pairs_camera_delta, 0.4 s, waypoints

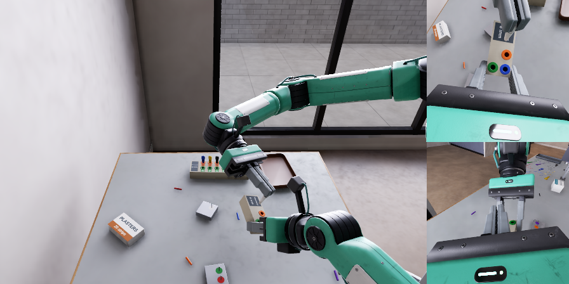R 124 110 692, 53 69 -49, -75 12 -65, 2. L 109 196 698, -46 19 87, 89 12 44, 40. Base. Camera 688, 1 -82 -57

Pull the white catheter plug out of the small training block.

R: position x=+40 y=-14 z=+118 rotation rx=+18.5 ry=-5.4 rz=+8.7 grip=-1 | L: position x=-77 y=+16 z=+41 rotation rx=+3.8 ry=-14.9 rz=-22.0 grip=-40 | base forward=+0 left=+0 turn_left=+0.0
